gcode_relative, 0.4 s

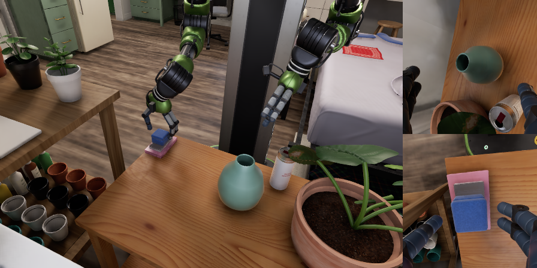R 307 -236 695, 0 -1 -100, 4 100 -1, 74, tips 0 -46 145, 12 45 147, -12 45 147. L 327 126 867, 66 -25 -71, -75 -9 -66, 126, tips 0 75 145, 12 -74 147, -12 -74 147. Camera 959 180 1265, -74 -29 -61, -39 92 4

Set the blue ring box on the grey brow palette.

T1 G91 G1 X-33.7 Y2.4 Z56.1 A0.0 B0.0 C0.0 S78.7
